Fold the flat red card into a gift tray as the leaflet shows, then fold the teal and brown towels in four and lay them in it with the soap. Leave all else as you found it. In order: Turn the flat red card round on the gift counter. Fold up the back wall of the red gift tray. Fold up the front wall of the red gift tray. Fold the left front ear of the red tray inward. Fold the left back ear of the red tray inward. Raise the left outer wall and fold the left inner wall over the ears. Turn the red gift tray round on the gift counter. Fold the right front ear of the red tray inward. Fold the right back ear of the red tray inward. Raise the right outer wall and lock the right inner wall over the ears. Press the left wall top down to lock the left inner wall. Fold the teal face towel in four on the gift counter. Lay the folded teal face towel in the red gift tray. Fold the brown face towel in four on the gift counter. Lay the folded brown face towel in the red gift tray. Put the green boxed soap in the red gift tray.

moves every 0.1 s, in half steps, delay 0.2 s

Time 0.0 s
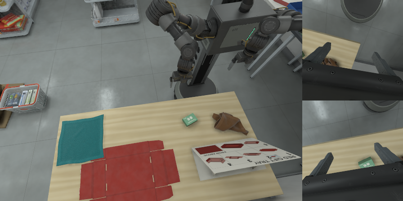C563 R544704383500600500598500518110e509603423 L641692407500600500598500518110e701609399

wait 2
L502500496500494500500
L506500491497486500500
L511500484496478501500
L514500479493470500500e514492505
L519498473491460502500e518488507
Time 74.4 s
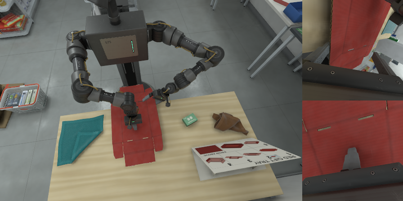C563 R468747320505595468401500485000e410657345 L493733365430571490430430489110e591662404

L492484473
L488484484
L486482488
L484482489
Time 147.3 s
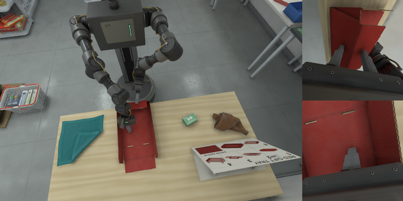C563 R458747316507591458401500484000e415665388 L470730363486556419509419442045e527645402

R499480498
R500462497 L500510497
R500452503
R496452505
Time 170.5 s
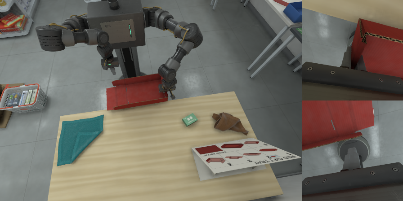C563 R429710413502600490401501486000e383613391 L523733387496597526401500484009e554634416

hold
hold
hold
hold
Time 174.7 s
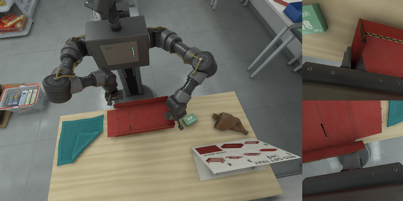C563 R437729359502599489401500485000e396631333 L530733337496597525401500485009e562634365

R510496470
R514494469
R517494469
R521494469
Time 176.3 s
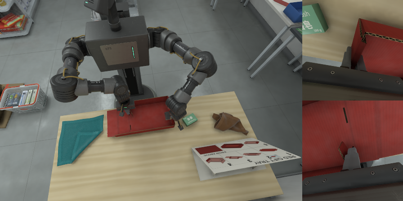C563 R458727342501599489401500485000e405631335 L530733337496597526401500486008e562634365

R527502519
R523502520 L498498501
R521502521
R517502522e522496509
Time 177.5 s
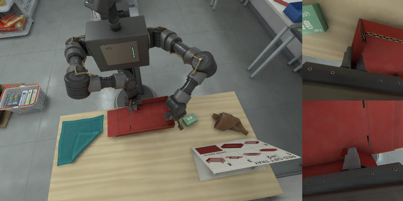C563 R469728350502599489401500485000e416632338 L530733337497597526401500486008e562634365

R454498472
R450500480
R449500489
R446500498
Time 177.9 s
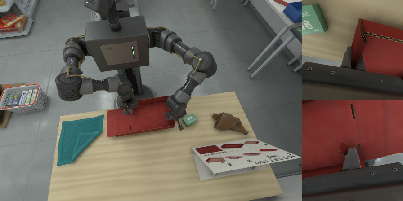C563 R461727343502599489401500485000e407631335 L530733337496597526401500485008e562634365

R444500505
R448502512e462492496
R461502515
R478500511
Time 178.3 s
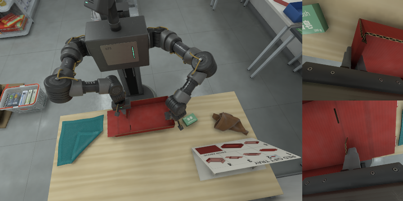C563 R448727343502599489401500485000e395630333 L530733337496597526401500485008e562634365

hold
R500500500
hold
R499498496
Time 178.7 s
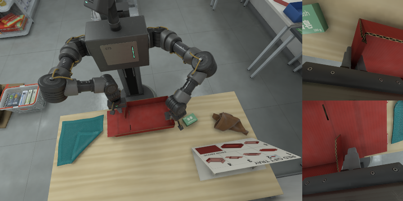C563 R444727345502599489401500485000e393630333 L530733337496597526401500485008e562634365

R501490472503500500500
R503480448508500501500
R503474435508500501500
R503474432508500501500
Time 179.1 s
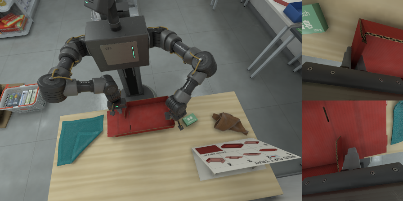C563 R444726342501599489401500485000e392630333 L530733337496597526401500485008e562634365

R505474434508500501500
R503474432508500501500
R504476429508500501500
R504478426510500503500
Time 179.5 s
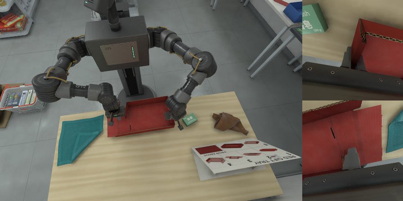C563 R445721328501600497401500485000e388628333 L530733337496597526401500485008e562634365

R505484428511500502500
R505490434511500502500
R505498441
R506506448503500500500
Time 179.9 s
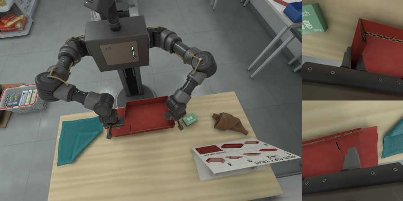C563 R445716313499600505401500485000e392627334 L530733337496597526401500485008e562634365

R504516456503500500500
R505524466504502502500
R503534478
R502540486500500500500
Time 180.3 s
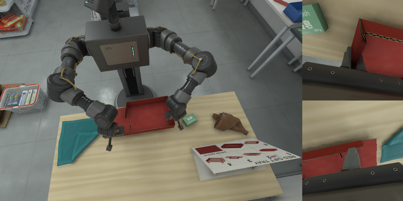C563 R446718301499600509401500485000e401631334 L530733337496597526401500485008e562634365

R499544496
R497544502
R493526518
R489506528e469488496
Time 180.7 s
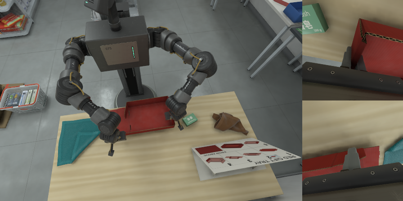C563 R447726298498599511401500485000e405637333 L530733337496597526401500485008e562634365

R489496531
R491494532
R497496530
R499498531
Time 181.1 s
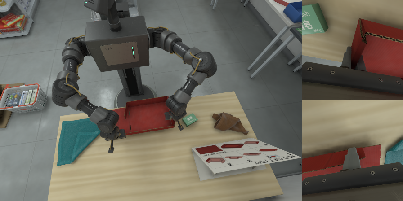C563 R445729303498599510401500485000e400637332 L530733337496597526401500485008e562634365

R501496534
R505494536
R511496537
R516496538
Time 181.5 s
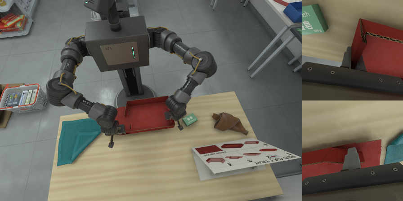C563 R445728309499599510401500485000e396636332 L530733337496597526401500487008e562634365

R521496534
R525496533
R530498530
R535498526
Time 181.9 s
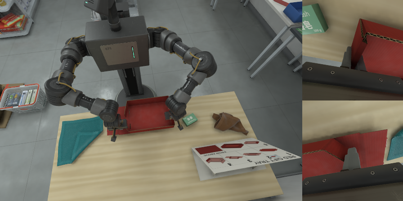C563 R449727318499599510401500485000e397635332 L530733337496597526401500486008e562634365

R537498522
R538498516
R536500511
R536500508
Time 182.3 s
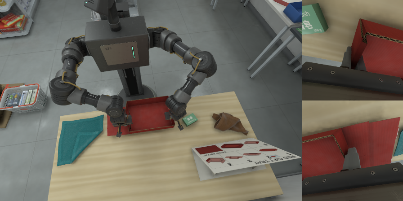C563 R455727322499599510401500485000e401635333 L530733337496597526401500486008e562634365

R535500503
R534500499
R534502495
R531502491
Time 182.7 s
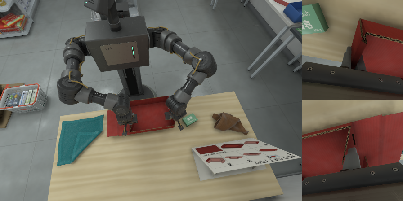C563 R464727324498599510401500485000e410636335 L530733337496597526401500485008e562634365

R529502488
R527500487
R522500486
R517500487
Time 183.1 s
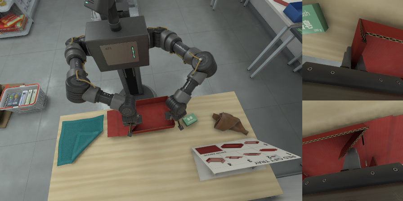C563 R470727322499599511401500485000e416637336 L530733337496597526401500485008e562634365

R513502490
R508502494
R498500501
R487498510
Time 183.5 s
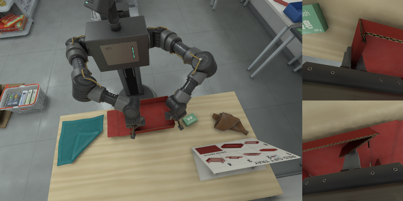C563 R474728319498599511401500485000e421638338 L530733337496597526401500485008e562634365

R473496518
R462496519
R453496518
R447498513
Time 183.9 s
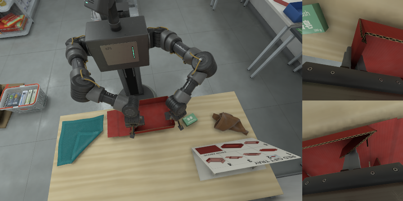C563 R471728321498599510401500485000e418638337 L530733337496597526401500485008e562634365

R445498504
R448500494
R448500484e457488493
R447502477e460492493
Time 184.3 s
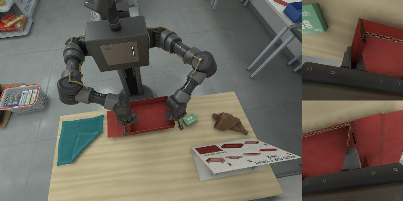C563 R461727324499599510401500485000e406636334 L530733337496597526401500485008e562634365

R455502474e465498494
R467502473e478498497
R482502483e489498498
R495500494e497500500
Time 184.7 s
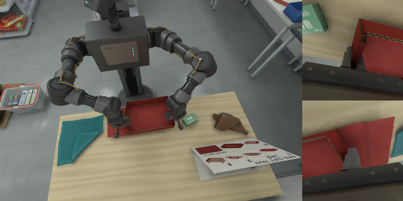C563 R450727320499599510401500485000e397635332 L530733337496597526401500485008e562634365

hold
hold
hold
hold
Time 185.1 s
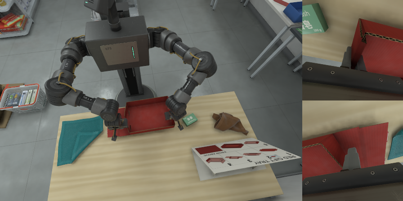C563 R448728317499599510401500485000e396635332 L530733337496597526401500485008e562634365

R485502507500500493540
R470506510499502483540
R461508512499502478540
R461506515499500478540
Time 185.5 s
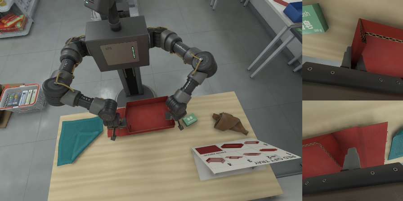C563 R446728318502599510401503485000e393635332 L531733337496597526401500485008e562634365

R464504515500500480528
R467504513500502480500
R467506513500502480500
R463508513500502480500
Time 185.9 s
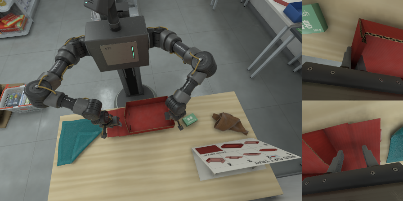C563 R438729321517598509403518486050e373638331 L530733337496597526401500485008e562634365

R463506513500500480500
R464506512500500477500
R464506512500500477500
R464504512500502480500
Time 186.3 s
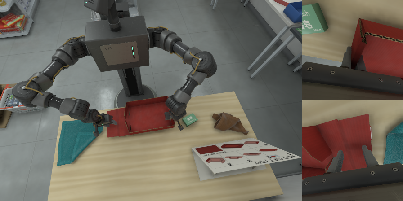C563 R431731324532594508407533486050e355643334 L530733337496597526401500485008e562634365

R470506513500502480500
R476508511498502481500
R486512508499500488500
R496516505
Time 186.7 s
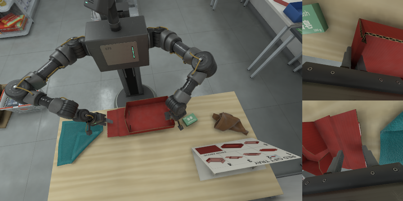C563 R424732326546588507412547487050e338650341 L530733337496597526401500485008e562634365

R506520505502500499500
R511520504
R512520503
R511518502
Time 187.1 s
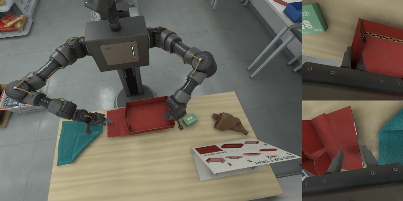C563 R423736328550587507414550487050e334654343 L530733337496597526401500485008e562634365

R513508500
R514496502e512490493
R510486503
R504478502
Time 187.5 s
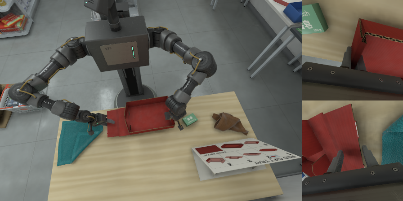C563 R426738328550587507414550488050e336656342 L530733337496597526401500485008e562634365

R503468500
R503464500
R507462502
R511462502 L500502500
